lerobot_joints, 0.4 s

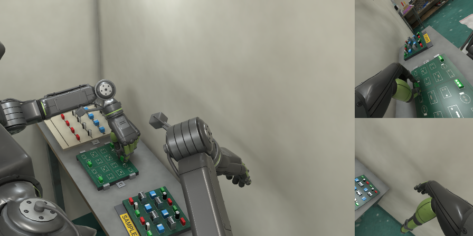R joints 65 67 -38 131 -111 98 -127, 411 -269 309, 0 0 -100, 100 0 0, 96, tips 15 -12 123, 21 106 124, 4 106 125, -13 107 122, -28 104 102. L joints 40 29 -32 71 80 -85 -74, 508 180 32, 0 -5 -100, 0 100 -5, 2, tips 19 -34 124, 17 -58 125, 7 -45 63, -10 -43 56, -22 -42 51. Torso joints 451. Base. Camera -88 -646 940, 57 57 -59, 73 -68 6
{"right_j1.pos": 65.0, "right_j2.pos": 66.6, "right_j3.pos": -38.2, "right_j4.pos": 131.4, "right_j5.pos": -110.7, "right_j6.pos": 97.6, "right_j7.pos": -127.0, "right_grip.pos": 100, "right_thumb_x.pos": 15.0, "right_thumb_y.pos": -12.0, "right_thumb_z.pos": 123.1, "right_index_x.pos": 21.1, "right_index_y.pos": 105.6, "right_index_z.pos": 124.2, "right_middle_x.pos": 4.0, "right_middle_y.pos": 106.3, "right_middle_z.pos": 125.3, "right_ring_x.pos": -12.5, "right_ring_y.pos": 106.7, "right_ring_z.pos": 121.6, "right_little_x.pos": -28.1, "right_little_y.pos": 104.4, "right_little_z.pos": 102.2, "left_j1.pos": 40.3, "left_j2.pos": 29.1, "left_j3.pos": -31.9, "left_j4.pos": 70.8, "left_j5.pos": 79.7, "left_j6.pos": -84.6, "left_j7.pos": -73.6, "left_grip.pos": 3, "left_thumb_x.pos": 19.2, "left_thumb_y.pos": -34.0, "left_thumb_z.pos": 123.9, "left_index_x.pos": 16.7, "left_index_y.pos": -58.3, "left_index_z.pos": 125.4, "left_middle_x.pos": 6.8, "left_middle_y.pos": -44.5, "left_middle_z.pos": 62.6, "left_ring_x.pos": -9.9, "left_ring_y.pos": -43.1, "left_ring_z.pos": 56.0, "left_little_x.pos": -22.4, "left_little_y.pos": -41.8, "left_little_z.pos": 50.5, "t1.pos": 450.6, "forward.pos": 0.0, "left.pos": 0.0, "turn_left.pos": 0.0}

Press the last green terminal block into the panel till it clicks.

{"right_j1.pos": 65.0, "right_j2.pos": 66.5, "right_j3.pos": -38.3, "right_j4.pos": 131.4, "right_j5.pos": -110.7, "right_j6.pos": 97.6, "right_j7.pos": -127.0, "right_grip.pos": 100, "right_thumb_x.pos": 14.9, "right_thumb_y.pos": -12.0, "right_thumb_z.pos": 123.1, "right_index_x.pos": 21.1, "right_index_y.pos": 105.6, "right_index_z.pos": 124.3, "right_middle_x.pos": 3.9, "right_middle_y.pos": 106.3, "right_middle_z.pos": 125.3, "right_ring_x.pos": -12.6, "right_ring_y.pos": 106.7, "right_ring_z.pos": 121.6, "right_little_x.pos": -28.2, "right_little_y.pos": 104.3, "right_little_z.pos": 102.2, "left_j1.pos": 40.2, "left_j2.pos": 28.9, "left_j3.pos": -31.9, "left_j4.pos": 70.5, "left_j5.pos": 79.6, "left_j6.pos": -84.4, "left_j7.pos": -73.8, "left_grip.pos": 0, "left_thumb_x.pos": 18.0, "left_thumb_y.pos": -50.1, "left_thumb_z.pos": 118.8, "left_index_x.pos": 18.8, "left_index_y.pos": -42.8, "left_index_z.pos": 119.3, "left_middle_x.pos": 6.7, "left_middle_y.pos": -45.0, "left_middle_z.pos": 63.1, "left_ring_x.pos": -10.0, "left_ring_y.pos": -43.2, "left_ring_z.pos": 56.0, "left_little_x.pos": -21.2, "left_little_y.pos": -41.3, "left_little_z.pos": 50.9, "t1.pos": 450.5, "forward.pos": 0.0, "left.pos": 0.0, "turn_left.pos": 0.0}
